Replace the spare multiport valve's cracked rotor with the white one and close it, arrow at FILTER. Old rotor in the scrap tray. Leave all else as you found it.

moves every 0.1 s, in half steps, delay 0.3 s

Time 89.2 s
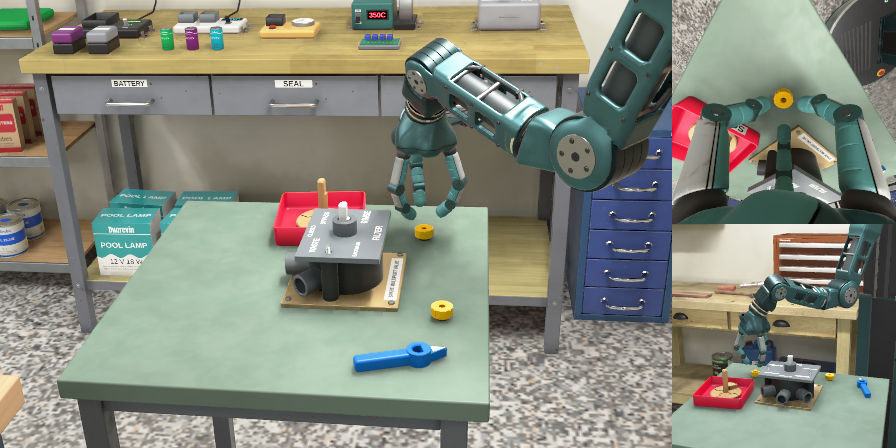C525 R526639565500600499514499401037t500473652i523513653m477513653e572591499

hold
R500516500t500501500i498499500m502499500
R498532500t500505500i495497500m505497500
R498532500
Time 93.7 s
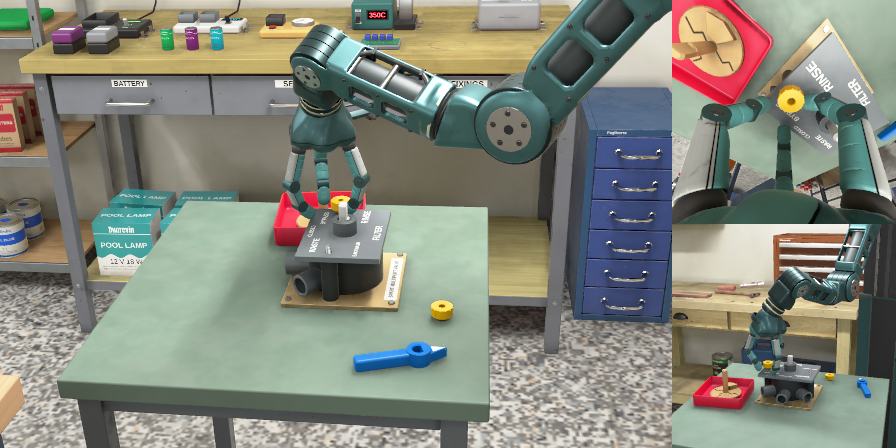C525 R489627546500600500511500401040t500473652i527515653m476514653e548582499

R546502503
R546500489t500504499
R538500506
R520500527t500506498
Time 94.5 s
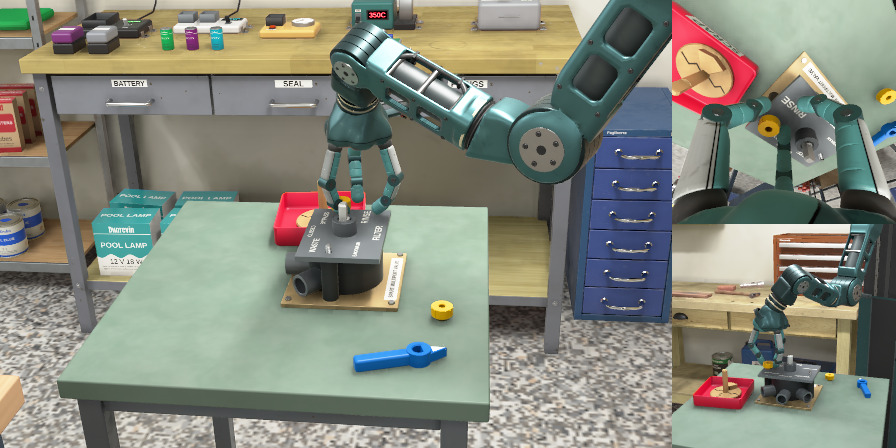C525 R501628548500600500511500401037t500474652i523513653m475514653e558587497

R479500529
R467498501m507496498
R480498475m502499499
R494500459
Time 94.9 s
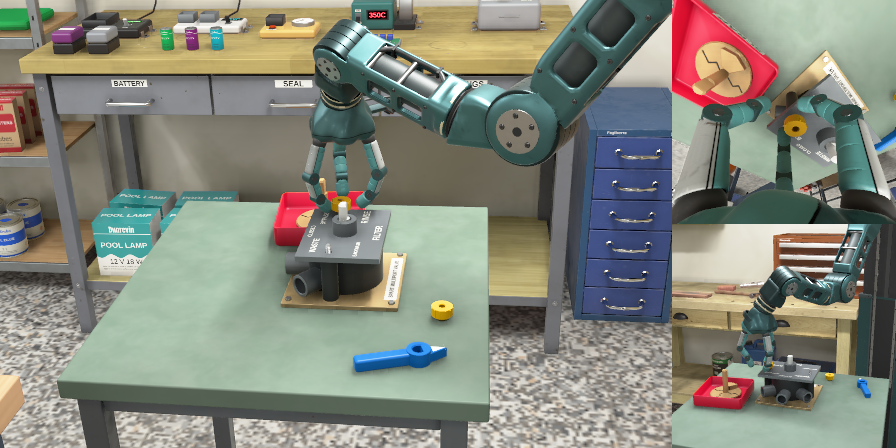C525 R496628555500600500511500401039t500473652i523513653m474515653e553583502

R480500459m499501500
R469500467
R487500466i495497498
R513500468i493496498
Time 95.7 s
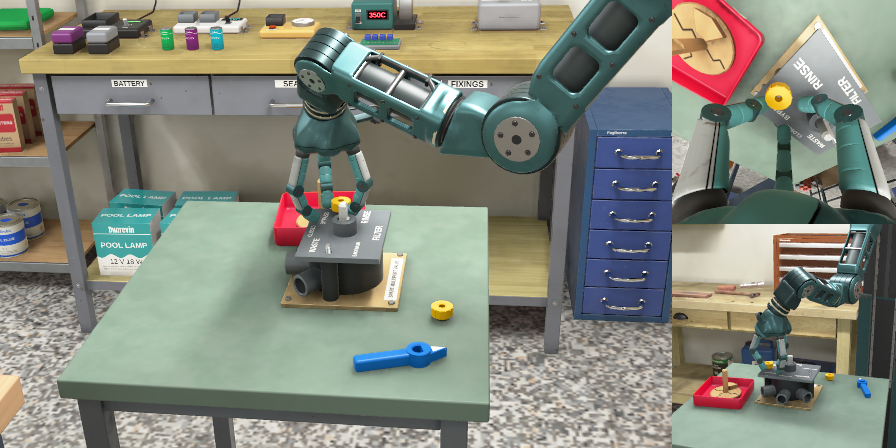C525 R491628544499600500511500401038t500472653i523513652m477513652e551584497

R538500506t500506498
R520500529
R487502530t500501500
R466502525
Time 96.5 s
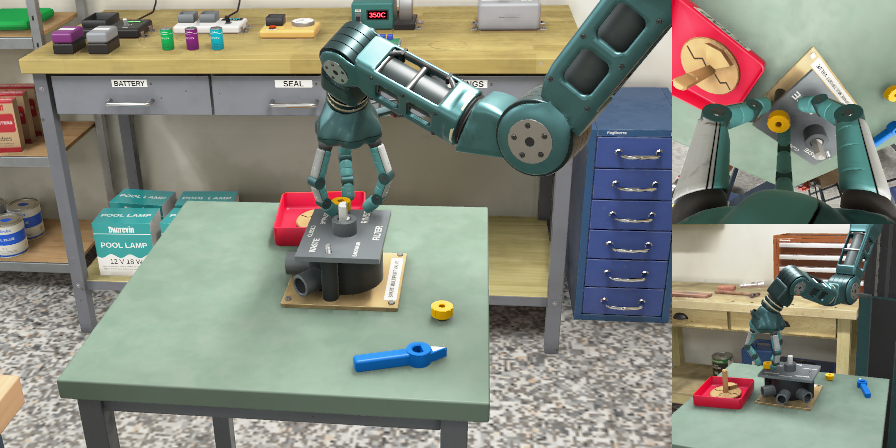C525 R497627550500600500511500401040t500473652i524514652m472516653e555585499

R478498474m503498499
R494500459m500500499
R482500457m499501500
R469500465
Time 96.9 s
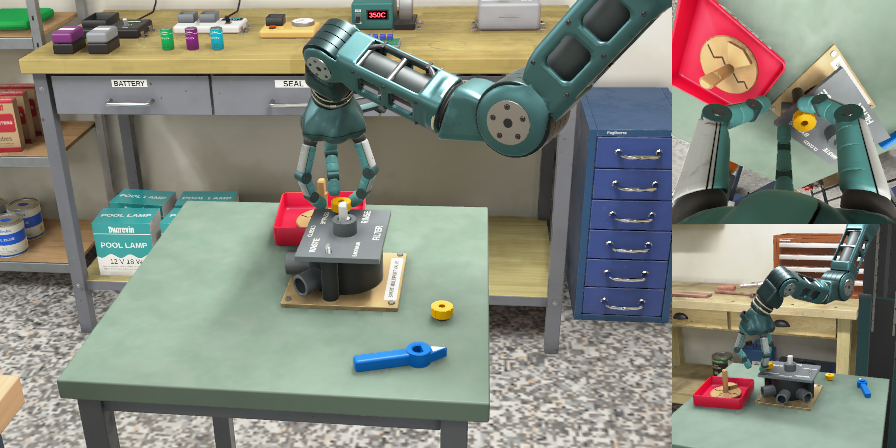C525 R492628555500600500511500401037t500473653i524514652m477513652e550581503

R485500467i495497500
R513500470i494496499
R533502493i497498500
R538500516i500500499
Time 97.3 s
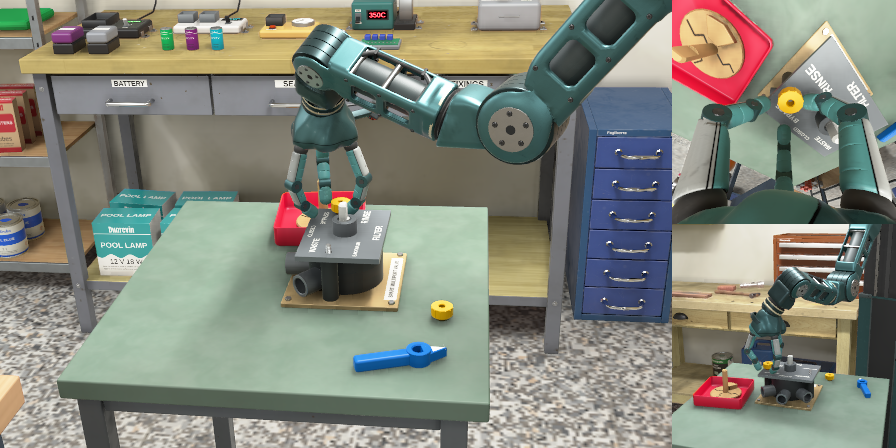C525 R489627547500600500511500401040t500473653i527516653m477513652e549582499

R548500505t500502499i501501500
R548500489
R538502506t500506498
R518500529
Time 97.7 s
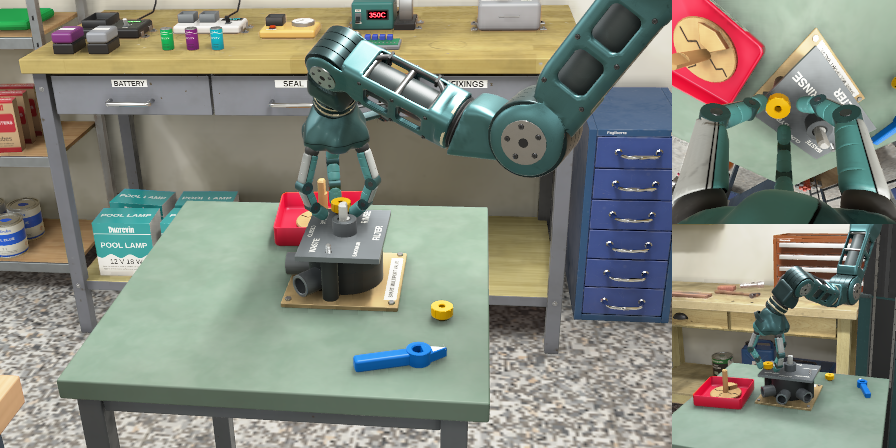C525 R495628546499600500511500401039t500470654i523513652m477513652e553585497

R487500530t500501500
R468502525
R474500539m502499500
R487500547t500499500m505497499
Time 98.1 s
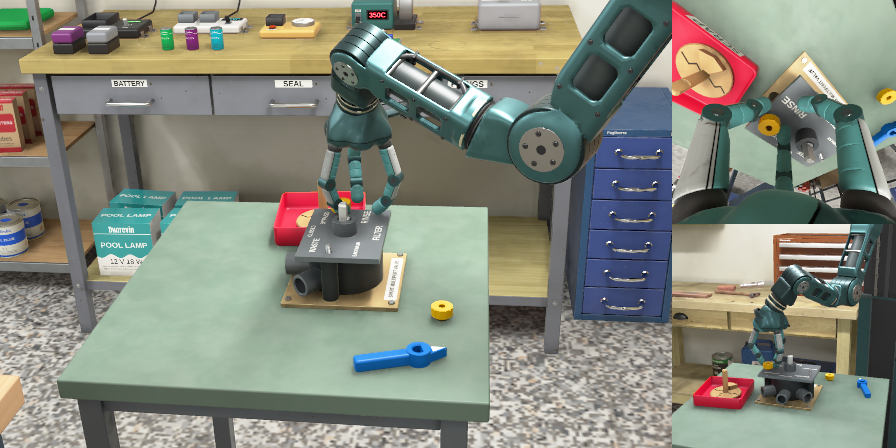C525 R501627548499600500511500401037t500474652i523514653m477513652e558587497

R477500529m507496499
R467500503m508496498
R480498475m503498499
R502498460m499500500
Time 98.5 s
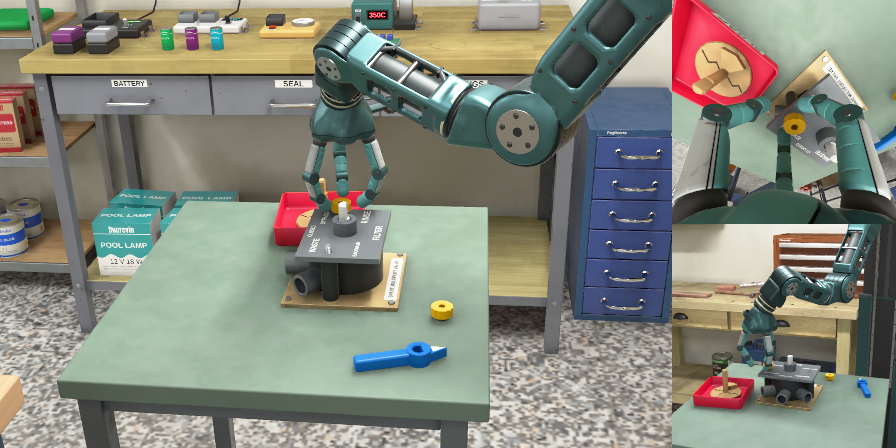C525 R496628555500600500511500401040t500473652i524514653m473515653e553583501

R511498465
R513498482i498499499
R509500493
Rt500503500i496498500m503498500
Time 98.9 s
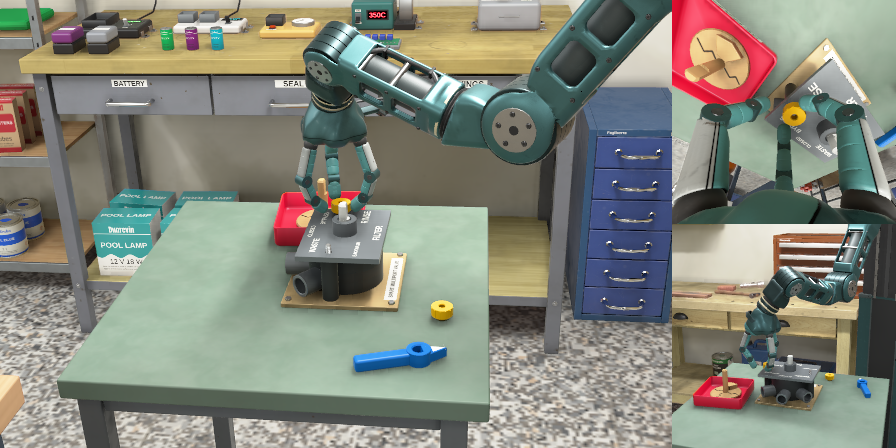C525 R493628550500600500511500401038t500473652i525514653m478513652e551582500

R502502502t500505500i496498500m504498500
Ri496498500m504498500
R500502498t500505500i495497500m504498500
Rt500505500m504498500
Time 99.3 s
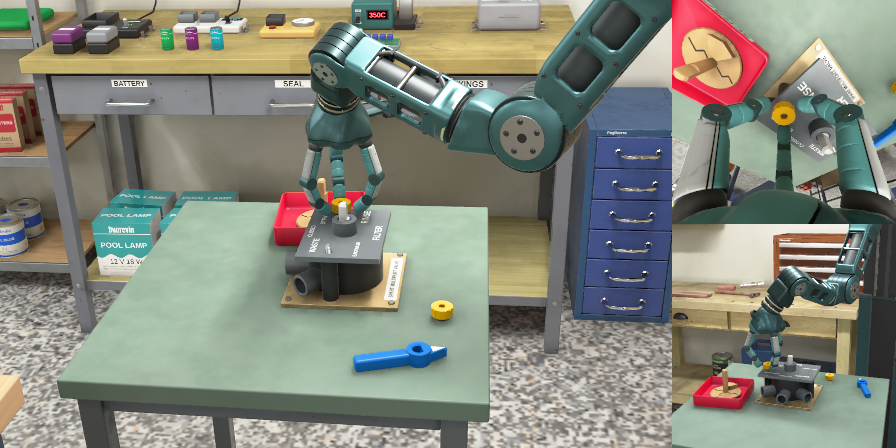C525 R495627549500600500511500401035t500474652i523513653m478513652e553584499

R500502500t500505500i496498500m504497500
Rt500499500i495497500m500500499
Rt500506497i491495496m509495496
Rt500516491i479488487m521488487
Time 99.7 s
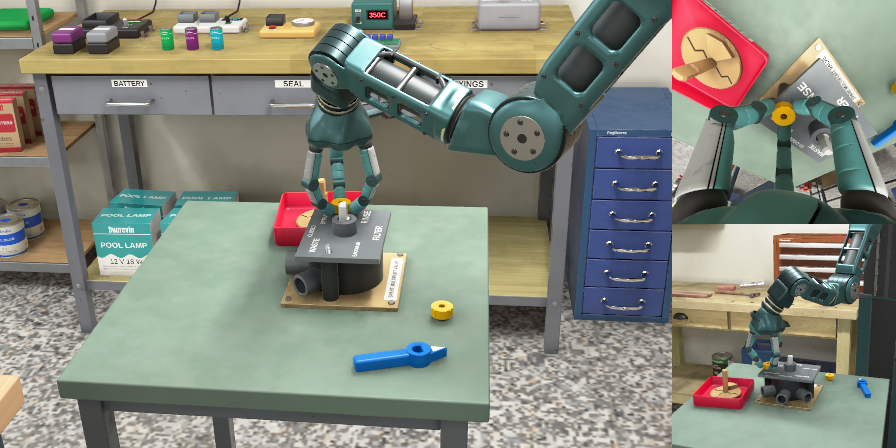C525 R495628549500600500511500401025t500480653i518510653m481511653e553584499

R500500500500504500500t500525486i470483477m531482478
R500500502500514500500t500519491i477487485m525486485
R500498502500524500500t500517491i479488486m523487486
R500498500500534500500t500517492
R500500502500540500500i478488486
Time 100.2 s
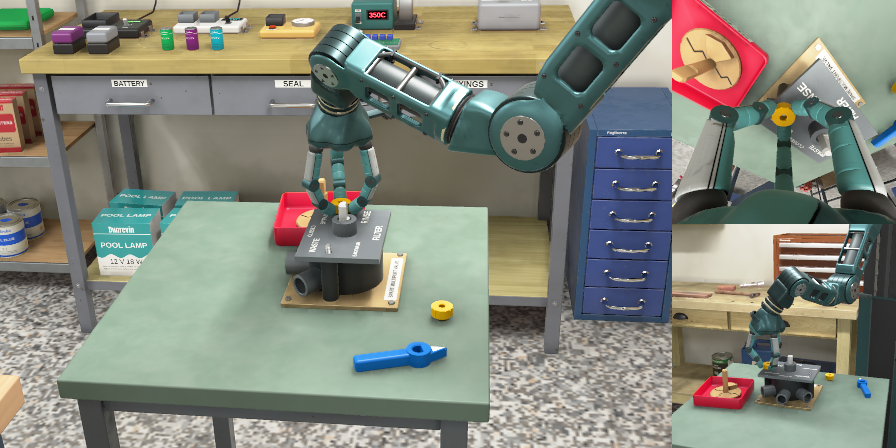C525 R495628549500600500509500400021t500481651i516509652m483510652e553584499

R500498502500542500500
R500498500500544500500t500518491i476487485m524486485
R500498502500544500500t500521489i474485482m527484482
R500498502500540500500t500519490i476486484m525485484
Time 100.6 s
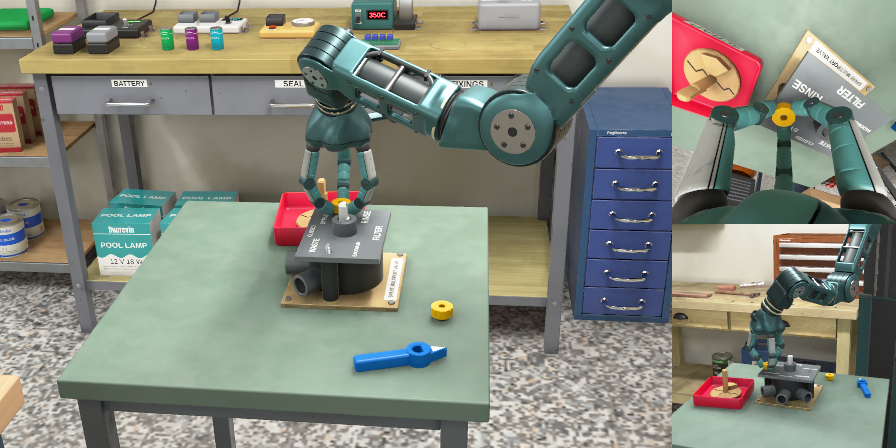C525 R495628549500600500486500401021t500482651i516509652m483510652e549582500

R500498502500534500500t500518491i476487485m524486485
R500498502500528500500t500520489i473485482m527484482
R500498502500516500500t500523487i471484478m530483479
Rt500524486i469483477m531482478
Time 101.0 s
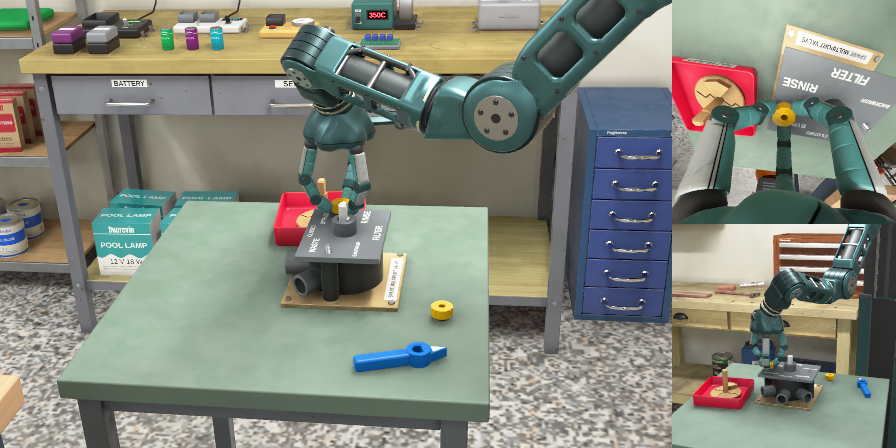C525 R495628549499600500455500411021t500482651i516509652m483510652e545578502

hold
Ri470483477
Rt500517491i477487485m523487486
Rt500505498i493496497m507496497
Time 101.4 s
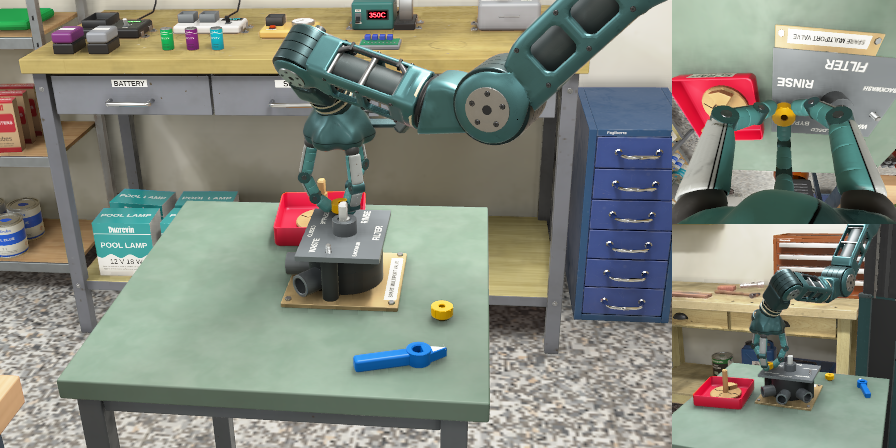C525 R495628549500600500444500417021t500482651i516509652m483510652e543577503

Rt500499500i501500500m499500500
Rt500499500
Rt500498500i501501500m499501500
Rt500498500i501501500m499501500
Rt500495500i505503499m496502500
Rt500495500i505503499m495503500
Rt500496500m497502500
Rt500497500
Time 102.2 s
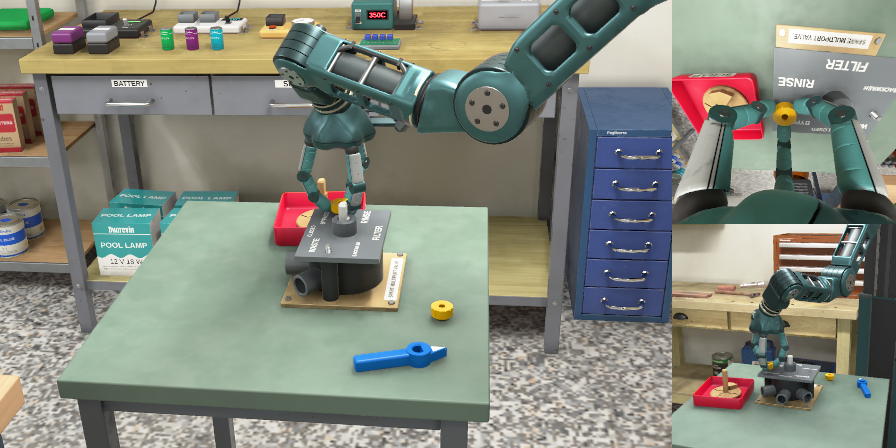C525 R495628549499600500444500417027t500479652i519511653m480511652e543577503

hold
hold
hold
R500500500500484500500t500500501i500500501
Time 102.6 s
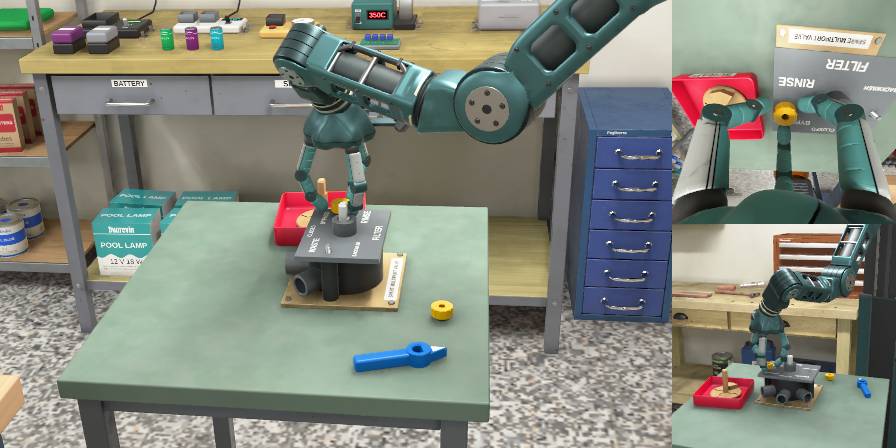C525 R495628549499600500444500417038t500473652i524514652m477513652e543577503

R500500500500468500500
R500502498500456500500
R500500500500448500500
R502500500500446500500
R502500500500448500500t500504500i497498500m502499500
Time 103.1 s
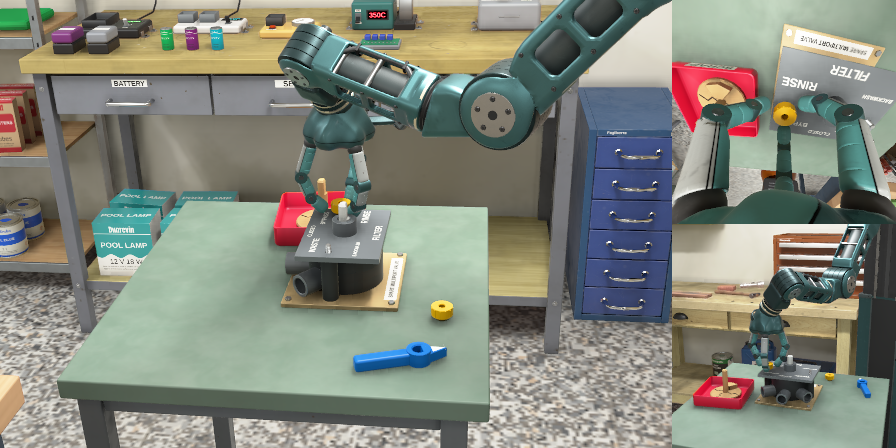C525 R495628549499600500458500409038t500473653i524514653m477513652e545578502

R500500500500454500500t500506500i495497500m504498500
R500500500500462500500t500506500
R500500500502478500500t500506499i495497499m504498500
Rt500506500i495497500m504498500
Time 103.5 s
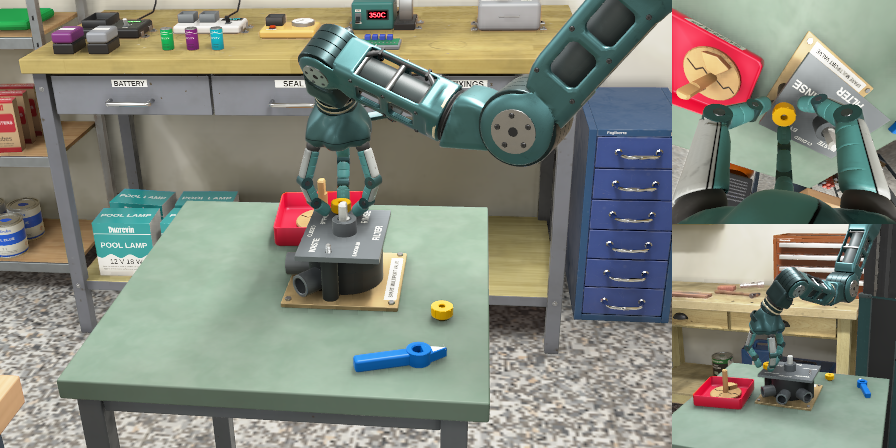C525 R495628549500600500492500400037t500474653i524514653m477513652e550582500

R500500500500500502500t500505500i495497500m499500500
Rt500501500i499499500m501499500
Rt500510494i487493492m514492493
R498502498500502500500t500518490i478488486m524486486
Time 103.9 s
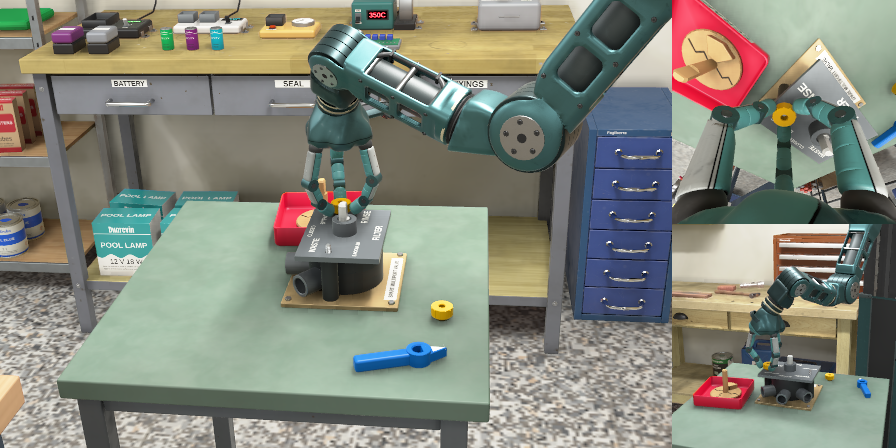C525 R495628549500600500510500401025t500481653i518510653m480511653e553584499

R498500500500512500500t500519489i477487485m525486485
R498498500500524500500t500518491
R498498498500532500500t500518490i477487485m525486485
R498498498500538500500t500519490i475486484m526485484
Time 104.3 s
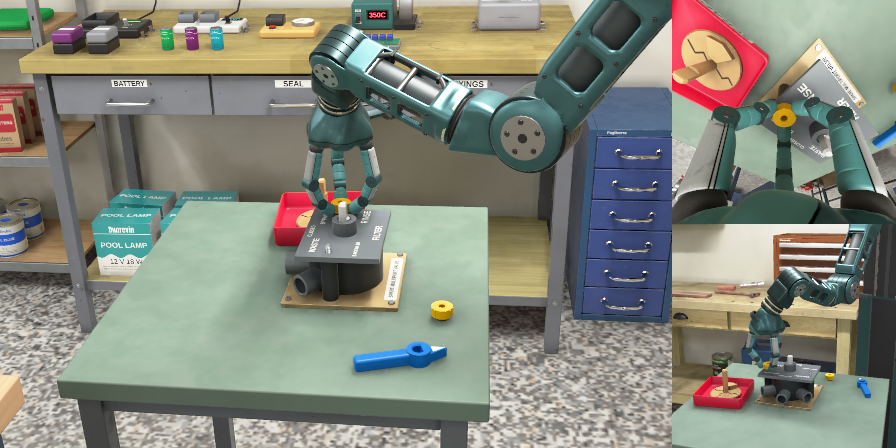C525 R495628549499600500508500400022t500482652i516509652m481511652e553584499

R498498500500544500500t500522488i472485481m529483481
R498498500500546500500t500524486i470483478m532482478
R498498500500544500500
R498498500500542500500
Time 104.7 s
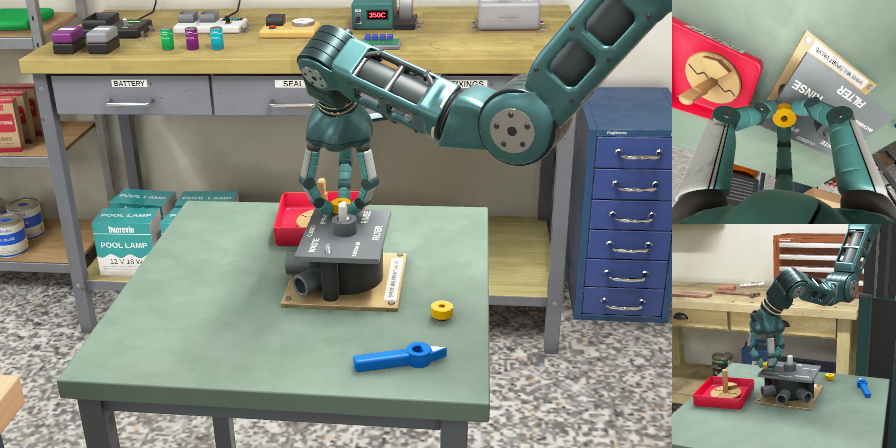C525 R495628549499600500483500401021t500483652i516509652m482511652e550582500

R498498500500536500500i470483478
R498498500500528500500
R498498500500518500500
hold
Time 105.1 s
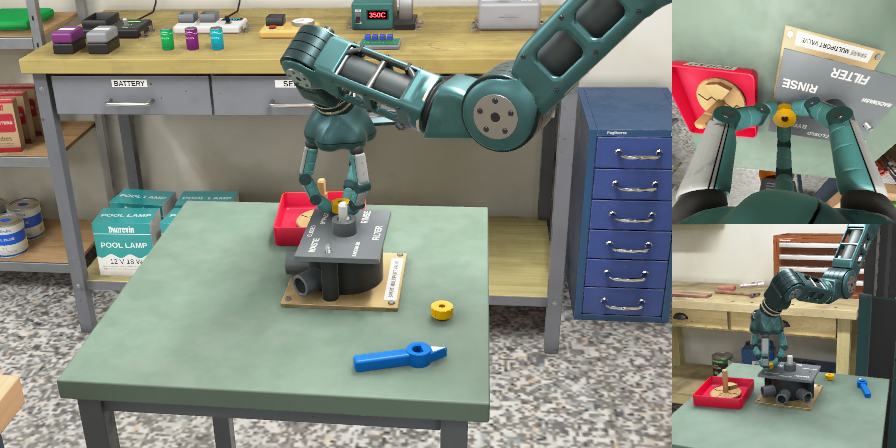C525 R495628549499600500453500412021t500483651i516509652m482511652e545579502

hold
Rt500518491i476487485m525486485
Rt500506497i491495496m509495496
Rt500499500i501500500m499500500
Rt500499500
Rt500499500i501501500m499501500
Rt500499499i501501499m498501499
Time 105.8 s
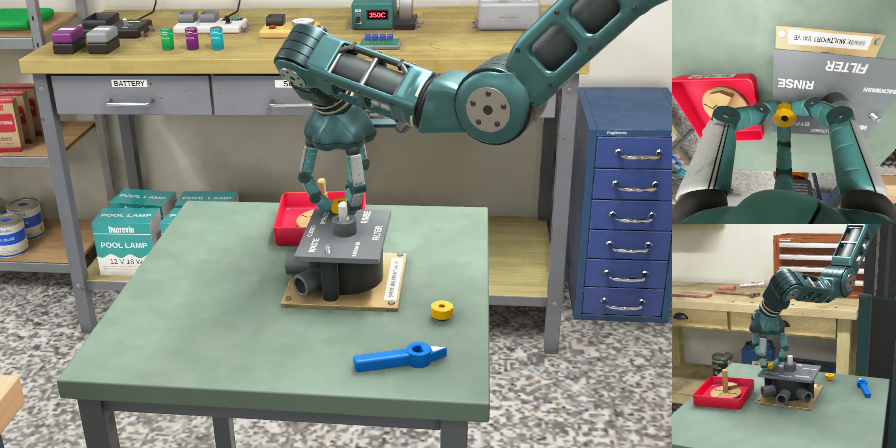C525 R495628549499600500444500417023t500482652i517510652m481511652e543577503

Rt500494500i504502500m495503500
Rt500492500i505503500
R500500500t500494501m498501501
hold
hold
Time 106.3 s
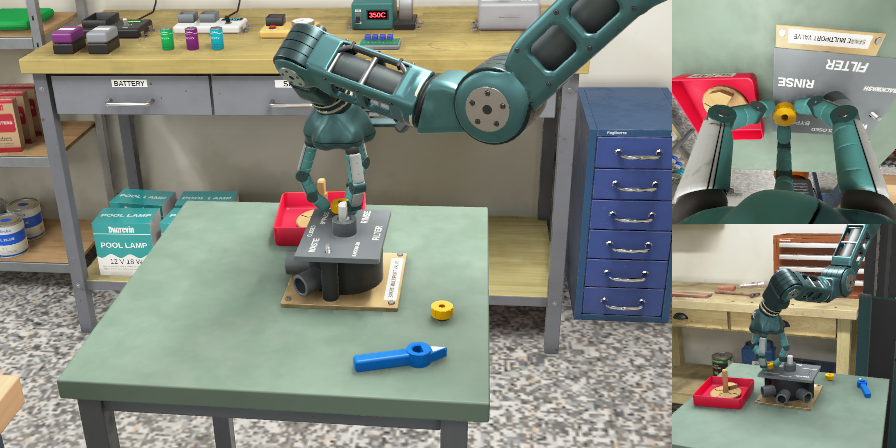C525 R495628549499600500444500417031t500477652i520512652m478513652e543577503

hold
R500500500500484500500
R500500500500466500500
R500500498500456500500
R500500500500450500500
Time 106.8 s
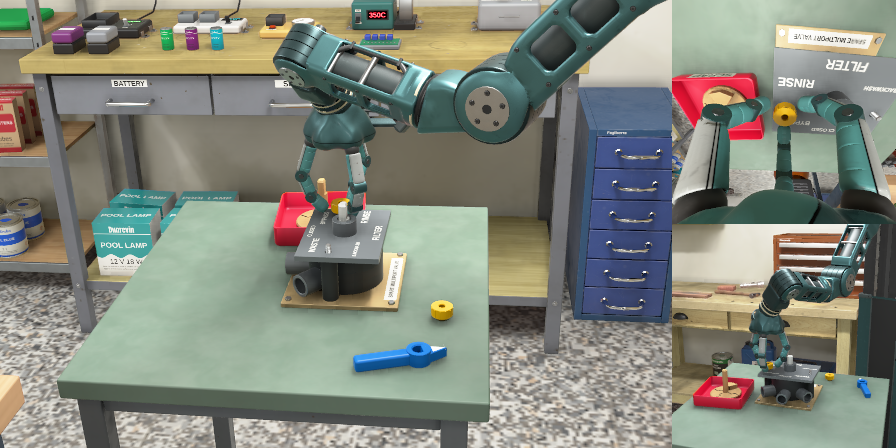C525 R495628549499600500445500417038t500473653i524514652m477513653e543577503

R502500500500446500500
R502500500502446500500t500503500i498499500m503498500
R500500500500452500500t500505500i496498500m505497500
R500500500500462500500t500505500
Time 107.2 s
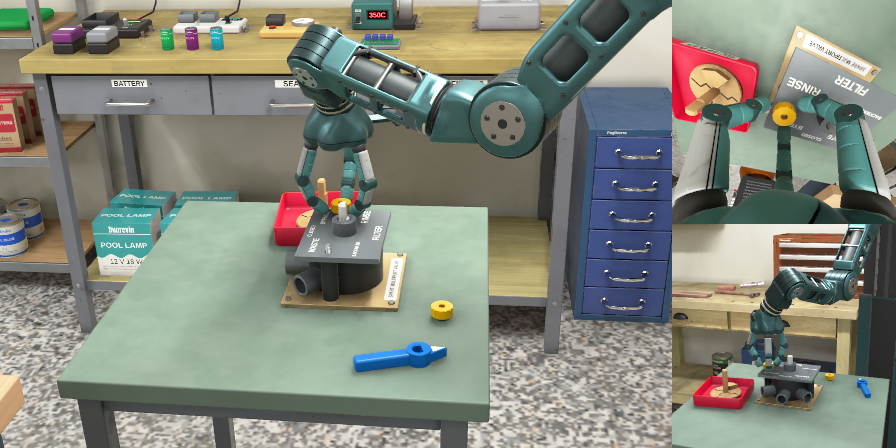C525 R495628549500600500477499403038t500473653i524514652m477513653e547580501

R500500500500480500500t500505500i496498500m505497500
R500500500500494500500t500505500i496498500m501500500
Rt500505500i496498500
Rt500500499i496498500
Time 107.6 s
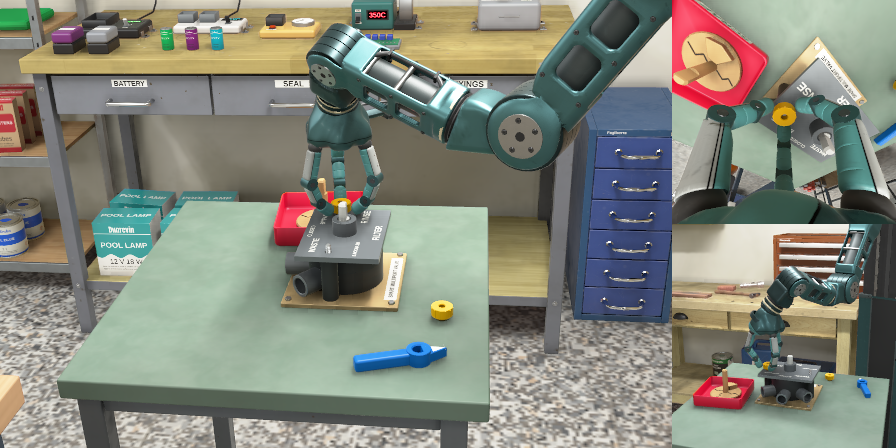C525 R495628549500600500509500400029t500478653i521512652m480511653e552584499

Rt500502499i499499500m503498499
Rt500511495i487493494m515491493
R500500500500502500500t500522490i476486485m527484484
R500500500500512500500t500527484i469482476m534481475
R500500500500524500500t500526485i470483477m533481476
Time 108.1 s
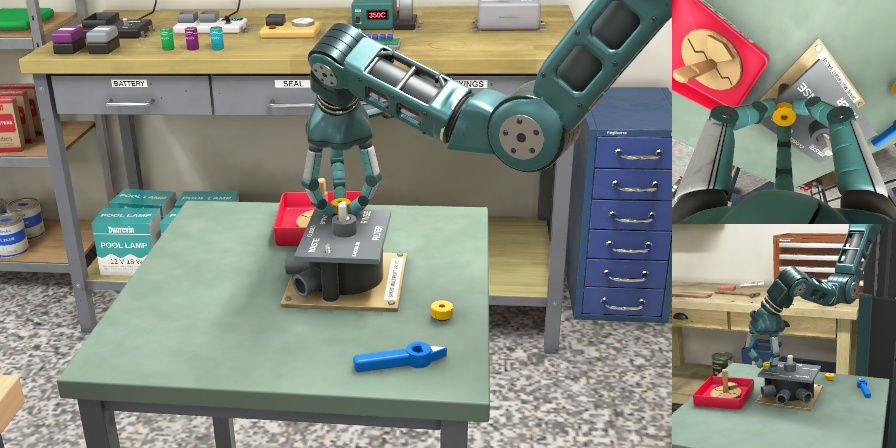C525 R495628549500600500510500401025t500480653i518510653m480511653e552584499

R500500498500532500500
R500498498500538500500
R498498498500544500500t500524486
R498498498500546500500
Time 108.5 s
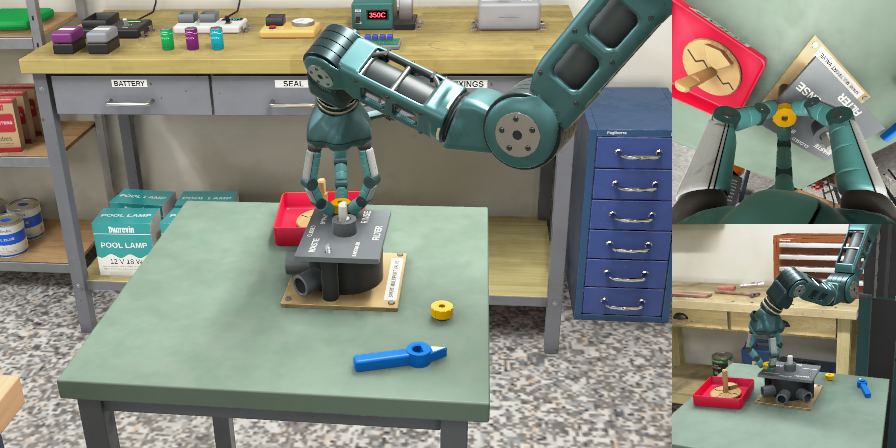C525 R495628549500600500498500400021t500483651i516509652m482511653e551583499

R498498498500544500500
R498498500500542500500
R498498500500536500500
R498498500500530500500
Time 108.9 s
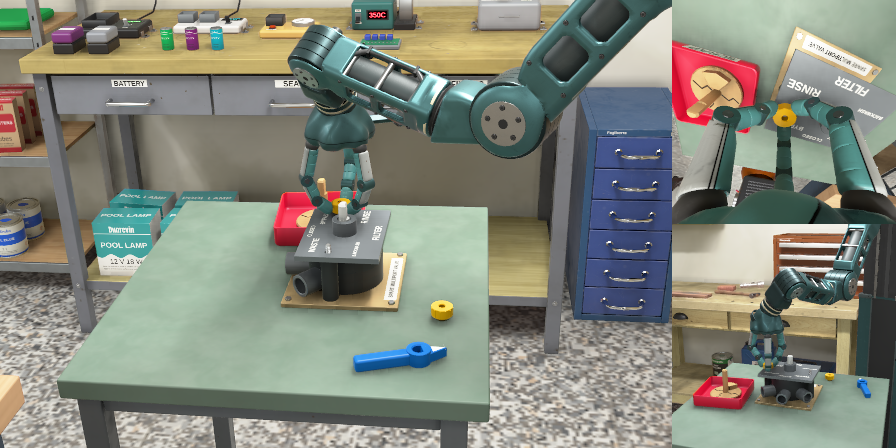C525 R495628549499600500467500406021t500483651i516509652m482511653e547580501

R498498500500518500500
hold
hold
Rt500518491i476487485m526485484
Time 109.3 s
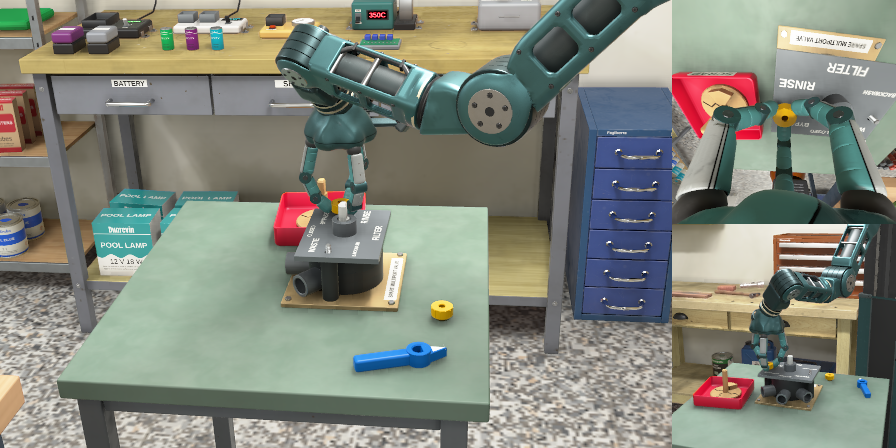C525 R495628549499600500445500416021t500483651i516509652m482511653e544577502

R498496500t500506497i491495496m510494496
Rt500499500i501500500m499500500
R498492500t500499500
R498480500500500500500t500499500i501501500m498501500
R500466498500496500500t500499499i501500499
R503460494500482500500t500494499i504502499m495503499
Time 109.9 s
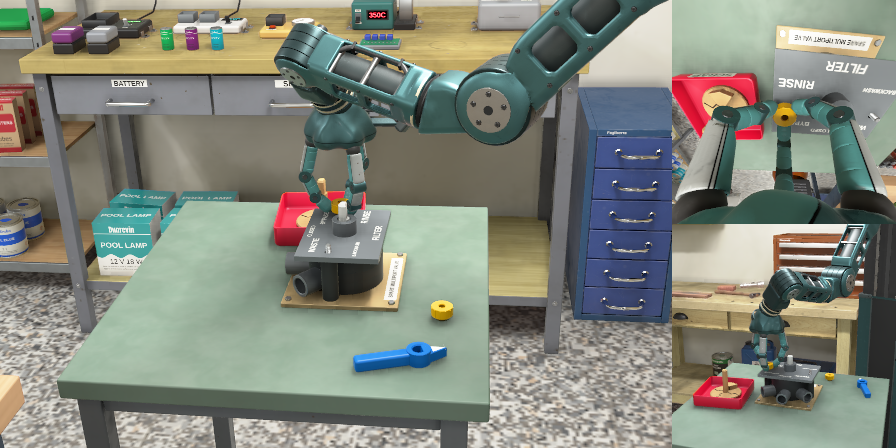C525 R495628549499600500445500417023t500482652i517510652m481511653e543577503

R508462489500470498500t500493500m496502500
R515468482500466498500t500494501i504502501
R520472475500466500500
R525478467500466500500
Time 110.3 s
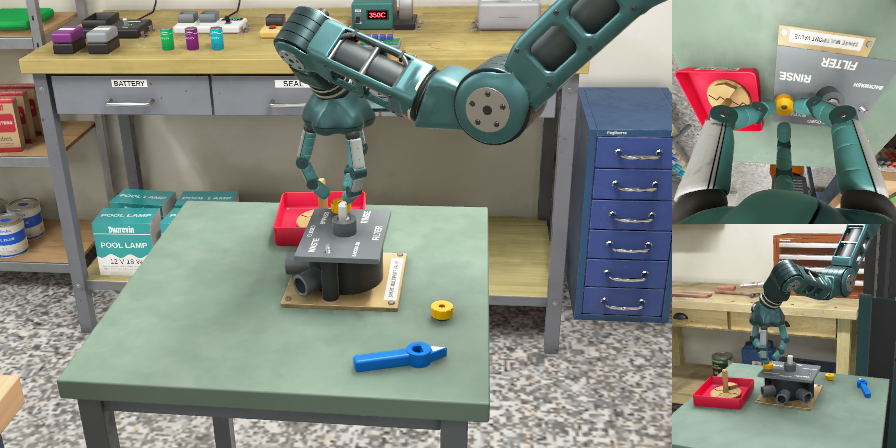C525 R495621548499600500450500414028t500479651i519511652m479512653e543577502

R530484462500466500500t500499500
R535492457498466500500i501500500
R538498449498466500500
R545508440500466500500
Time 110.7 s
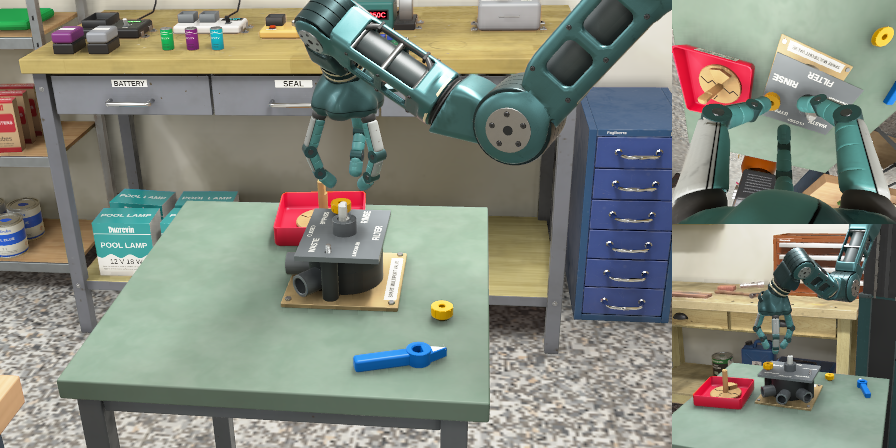C525 R499615543499600500474500404037t500474652i523513653m476514653e549582498

R553516431500470500500
R558528426500476500500
R558538426498484498500
R553550427498496498500
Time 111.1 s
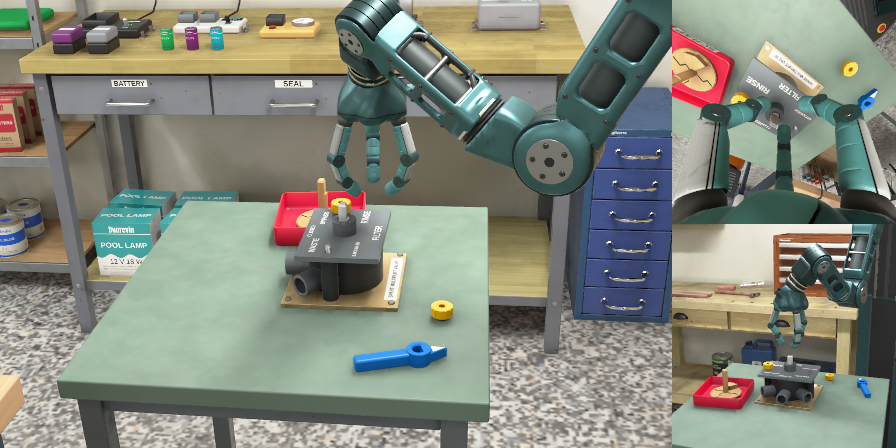C525 R508615532499600500499500400038t500473652i524514653m476514653e560590490

R548560434
R540572447500506500500
R530576460500510500500
R518564476498508500500
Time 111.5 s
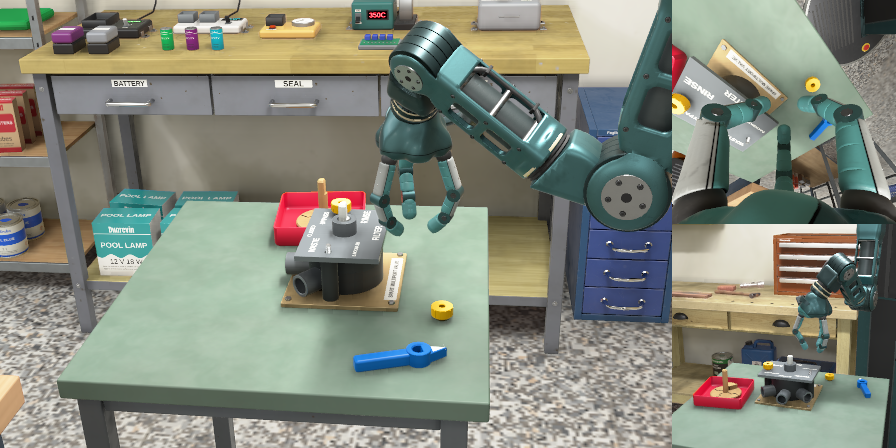C525 R520623516500600500511500401038t500473652i524514653m476514653e578596480

R507546491498506500500
R502526498
hold
hold
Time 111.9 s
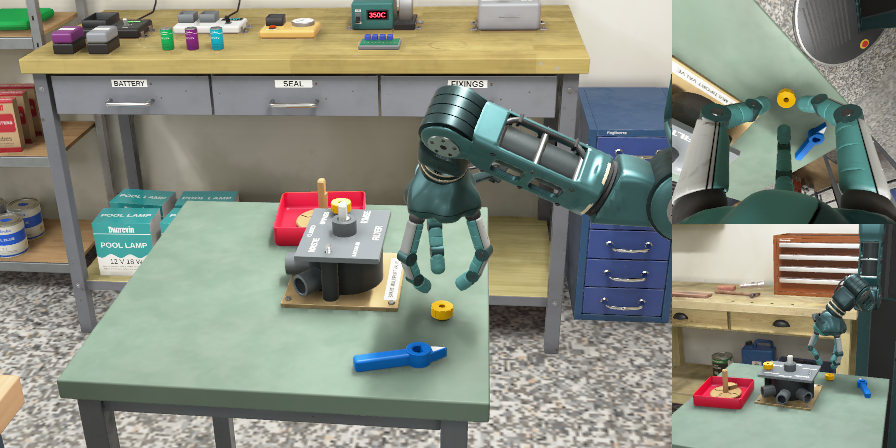C525 R527638507500600500506500400038t500473652i524514653m476514653e590597476

hold
hold
R500516500t500502501i497498500m503498500
R500530500t500504501i495497500m505497500
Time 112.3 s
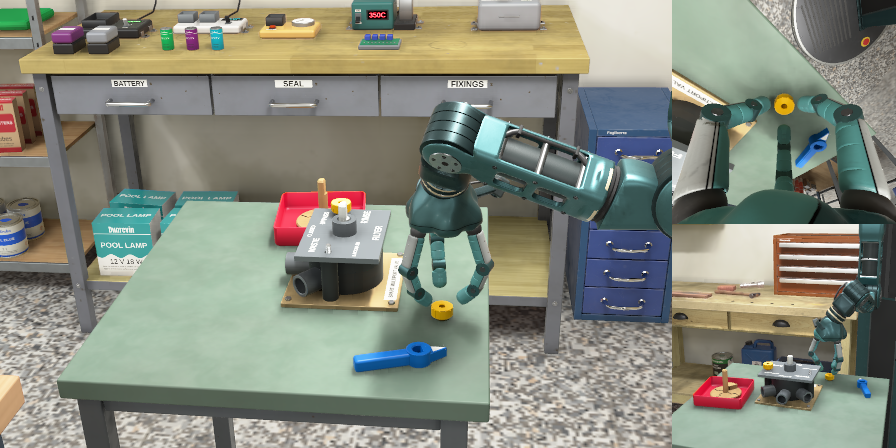C525 R527641506500600500505500400038t500473652i524514653m476514653e591597476

R500530500t500505500
R500522500t500506500i495497500m505497500
R500512500t500506500i495497500m505497500
Rt500506500i495497500m505497500
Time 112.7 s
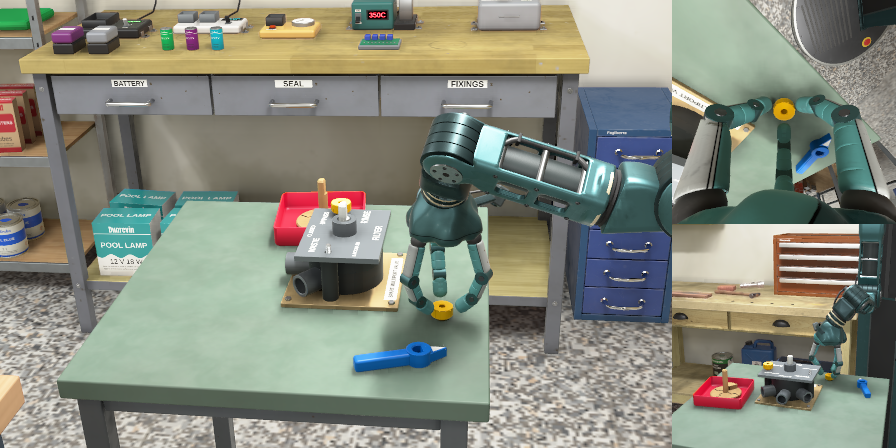C525 R527645506500600500505500400032t500475653i521512653m479512653e592597476

Rt500503499i496498498m505497498
R500502500t500508495i489493493m512493493
R500500500t500514493i482490489m519489489
R498486500500496500500t500516492i480489488m520489488
R496466501500490500500
